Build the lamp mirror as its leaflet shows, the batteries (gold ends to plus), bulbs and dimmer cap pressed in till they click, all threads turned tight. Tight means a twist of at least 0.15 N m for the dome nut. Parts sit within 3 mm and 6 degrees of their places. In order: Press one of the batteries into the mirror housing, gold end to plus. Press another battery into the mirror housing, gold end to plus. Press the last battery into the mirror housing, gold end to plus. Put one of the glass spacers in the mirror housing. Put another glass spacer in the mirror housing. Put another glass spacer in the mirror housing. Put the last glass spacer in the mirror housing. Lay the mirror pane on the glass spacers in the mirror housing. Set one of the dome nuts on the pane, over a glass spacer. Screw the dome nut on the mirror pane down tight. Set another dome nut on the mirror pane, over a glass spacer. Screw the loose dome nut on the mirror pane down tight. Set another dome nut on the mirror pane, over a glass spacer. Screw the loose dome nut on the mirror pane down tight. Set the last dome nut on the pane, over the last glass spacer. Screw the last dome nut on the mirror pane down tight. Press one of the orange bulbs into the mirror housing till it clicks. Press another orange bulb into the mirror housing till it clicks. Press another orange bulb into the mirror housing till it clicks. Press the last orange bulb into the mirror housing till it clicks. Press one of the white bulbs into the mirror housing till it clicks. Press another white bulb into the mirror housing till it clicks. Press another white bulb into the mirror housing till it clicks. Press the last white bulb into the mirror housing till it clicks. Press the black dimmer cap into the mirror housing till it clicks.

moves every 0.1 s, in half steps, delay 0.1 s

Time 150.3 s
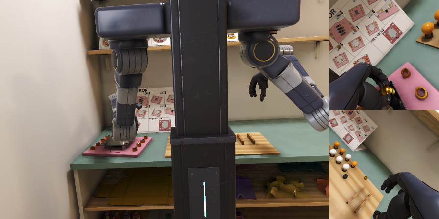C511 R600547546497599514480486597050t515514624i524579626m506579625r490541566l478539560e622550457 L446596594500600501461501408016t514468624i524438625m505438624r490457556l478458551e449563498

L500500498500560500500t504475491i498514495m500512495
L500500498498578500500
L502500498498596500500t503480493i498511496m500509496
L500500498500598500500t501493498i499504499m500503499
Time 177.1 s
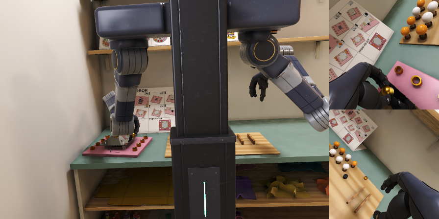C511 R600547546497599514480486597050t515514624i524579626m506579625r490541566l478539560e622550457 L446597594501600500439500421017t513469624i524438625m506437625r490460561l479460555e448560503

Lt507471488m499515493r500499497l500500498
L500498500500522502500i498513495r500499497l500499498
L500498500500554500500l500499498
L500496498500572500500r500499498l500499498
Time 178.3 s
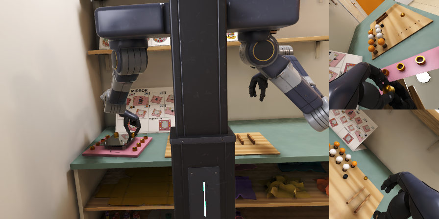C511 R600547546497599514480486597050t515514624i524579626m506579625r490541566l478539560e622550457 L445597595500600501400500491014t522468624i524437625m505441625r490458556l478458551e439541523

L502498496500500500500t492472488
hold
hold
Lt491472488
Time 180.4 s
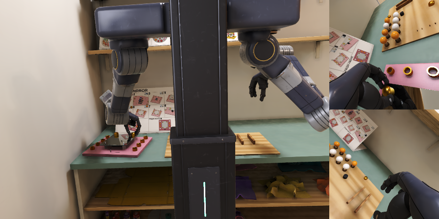C511 R600547546497599514480486597050t515514624i524579626m506579625r490541566l478539560e622550457 L446596594500600500419500442022t517472624i524434625m506437625r490459561l479460555e445557507

L502498498500456500500t502471489i498514496m500514494r500499497l500499498
L500498500t504475491i499510497r500500497
Lt506478493i499507498m500513495r500500497l501500498
Lt507473489i498509496m499515493r500499497l501499498
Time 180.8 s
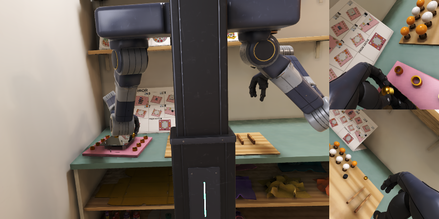C511 R600547546497599514480486597050t515514624i524579626m506579625r490541566l478539560e622550457 L446597594500600500439500421017t514469624i524439625m507437625r490459561l479460555e448560503

Lt506471488i498510496r500499497l500499498
L500496498500514500500t506471488m498515493r500499497l500500498
L500496500500544500500l500500498
L502496500500566500500r500499498l500499498
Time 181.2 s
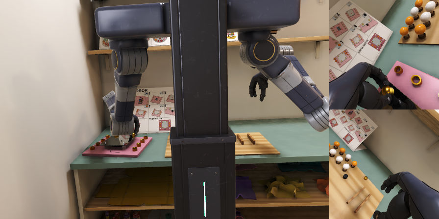C511 R600547546497599514480486597050t515514624i524579626m506579625r490541566l478539560e622550457 L446597594500600500435500424016t515469624i524439624m506437625r490458558l478459553e447560504

L502496498500572500500
L502496498500572500500
L502496498500570500500t499475490m501511495r500499499
L502494496500556498500t495480493i498509497m501507497
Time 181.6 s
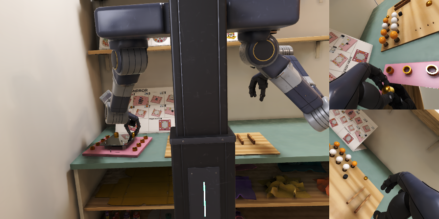C511 R600547546497599514480486597050t515514624i524579626m506579625r490541566l478539560e622550457 L445597594500600500406500466014t523468624i524438624m504441624r490458556l478458551e441549516

L501494494500530498500t492478492i498512497m501507497
Lt491475490i498513496m501508496
Lt491474489i499514495m501509495
Lt490474490m501510495
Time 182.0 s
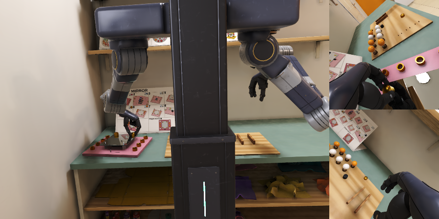C511 R600547546497599514480486597050t515514624i524579626m506579625r490541566l478539560e622550456 L445597595501600500400501492014t525467624i523437625m505441625r490457555l478458551e439541523

L504496496t495486495i499508497m500506497
L502500498500500502500t500498500i499500500m500501500
Lt501501500i499498501m499499500
L502498498t500502500i500497500m500497500
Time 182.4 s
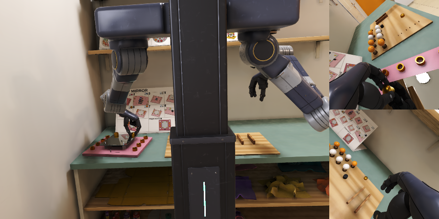C511 R600547546497599514480486597050t515514624i524579626m506579625r490541566l478539560e622550457 L445597595501600500400501492015t525468624i523437625m505441625r490457555l478458551e439541524

L500496498t500503499i500496500m500496499
L500492498t497506500i500494500m500492500r500501502l500501501
L506480497500498500500t495507500i500494500m500491500
L522460496t493506501i501497500m501493501r500502506l501502505
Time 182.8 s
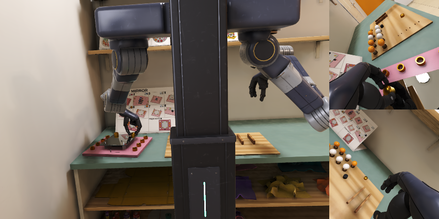C511 R600547546497599514480486597050t515514624i524579626m506579625r490541566l478539560e622550457 L446596595500600500400500492023t525472624i523432625m505436624r490457556l478458551e439540524

L546452493500494500500t494503500r500501504l501501503
L575464490500490500500t495501500r500503504l500501503
L595480488500486500500r500502503l501502503
L601492487500486500500t498500500r500501503
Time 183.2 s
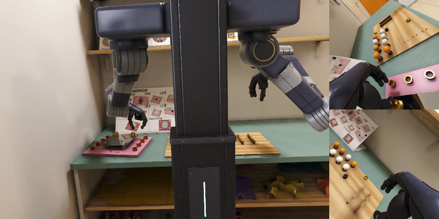C511 R600547546497599514480486597050t515514624i524579626m506579625r490541566l478539560e622550457 L456588594500600500401500487034t517478624i524429625m506429625r490459561l478460555e443546520

L601498489500486498500r500500502
L601500489500486498500r500500502l500500501
L601498489500486500500r500500502
L601498487500486500500l500499501
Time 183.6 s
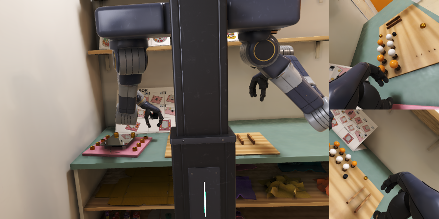C511 R600547546497599514480486597050t515514624i524579626m506579625r490541566l478539560e622550457 L478587592500600500403500476034t516478624i524429625m506429625r490461564l479462558e453554515

L601498487500486498500r500499501
L601500489500486498500l500499501
L601500489502488500500
L599500488502488500500l500500501
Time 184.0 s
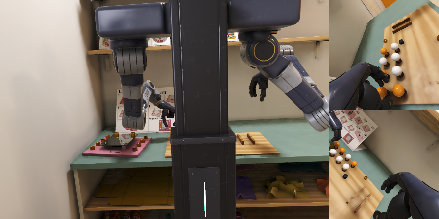C511 R600547546497599514480486597050t515514624i524579626m506579625r490541566l478539560e622550457 L501587590500600499406500466034t516478624i524429625m506429625r491460566l479461559e461557513

L599498488500486500500
L601498489500486500500
L601498489502486498500
L599498490502486498500
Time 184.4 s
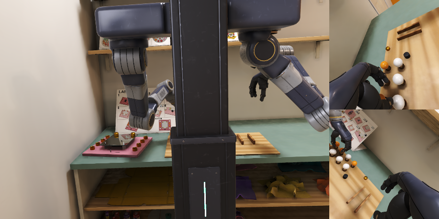C511 R600547546497599514480486597050t515514624i524579626m506579625r490541566l478539560e622550457 L527587588499600500410499456034t516478624i524429625m506429625r491460566l479461560e471557513

L599498488500486500500e536486514
L599500488500486500500
L590506491502488498500
L567514491
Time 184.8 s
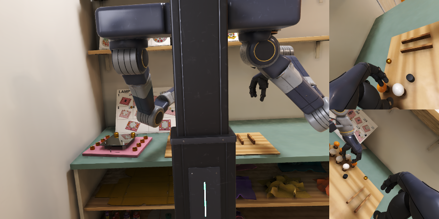C511 R600548546497599514480486597050t515514624i524579626m506579625r490541566l478539560e622550457 L546587586499600499415499447034t516478624i524429625m506429625r491460566l479461560e478554515

L542514494502498500500
L516506496
hold
L496500498
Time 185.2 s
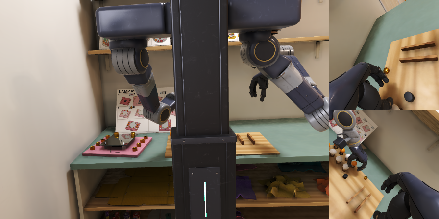C511 R601548546497599514480486597050t515514624i524579626m506579625r490541566l478539560e622550457 L557589585500600500417500445034t516478624i524429625m506429625r491460566l479461560e483552516

hold
B501497501
B503489505
B507476511
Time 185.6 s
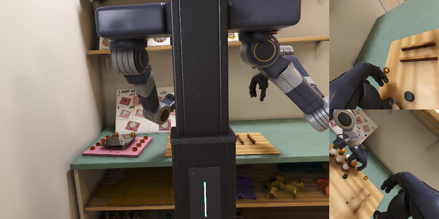C511 R601547547497599514479486597050t515514624i524579626m506579625r490541566l478539560e624550458 L557590585500600500417500445034t516478624i524429625m506429625r491460566l479461560e484552516

R506502499500500500500 B510464516
R510504501 B513455520
B515449522
B515448522
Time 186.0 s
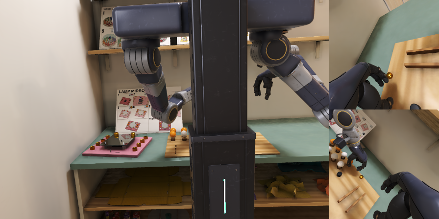C511 R610547554497599514475486596050t515514624i524579626m506579625r490541566l478539560e636550465 L565590590500600500419500441034t516478624i524429625m506429625r491460566l479461560e495552518

B514452521
B512459519
B510469514
B506481508
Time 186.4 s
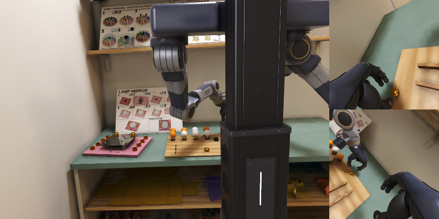C511 R626548565495599513469486594050t515514624i524579626m506579625r490541566l478539560e657550478 L578590599499600500423500436034t516478624i524429625m506429625r491460566l479461560e511552522

hold
hold
hold
hold
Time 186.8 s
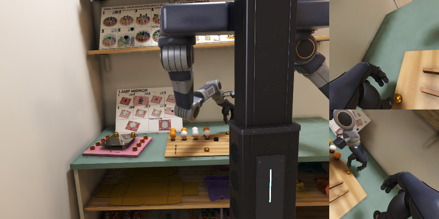C511 R628547567496599513467486593050t515514624i524579626m506579625r490541566l478539560e661550482 L580590600500600500424500435034t516478624i524429625m506429625r491460566l479461560e515553523

hold
hold
hold
hold
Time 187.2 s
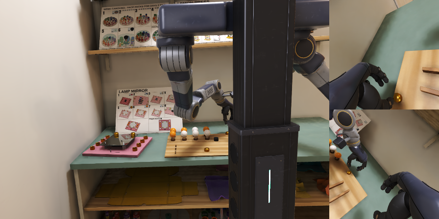C511 R629548568495599513468486594050t515514624i524579626m506579625r490541566l478539560e661550481 L581590601500600500424500435034t516478624i524429625m506429625r491460566l479461560e515552523

hold
hold
L496516498
L492532497
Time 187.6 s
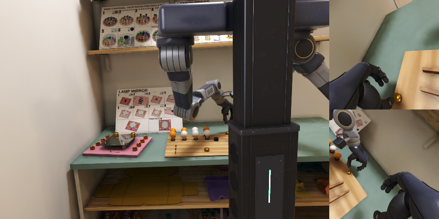C511 R628547567495599513468486594050t515514624i524579626m506579625r490541566l478539560e661550481 L580590600500600500424500435034t516478624i524429625m506429625r491460566l479461560e515552523

L487538495
L488540497
L492540497
L496536498t499496500i500503500m500504500
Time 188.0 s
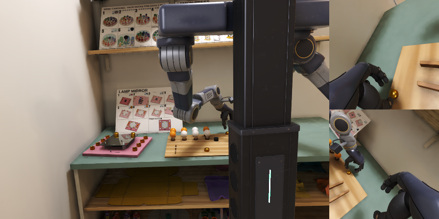C511 R628548567495599513468486594050t515514624i524579626m506579625r490541566l478539560e661550481 L578598600500600500424500435034t516478624i524429625m506429625r491460566l479461560e514554521

L500528498i500504500m500505500
L500522498t500496500i500504500
L498510498t500496500i500504500m500505500
L498502496i500504500m500505500
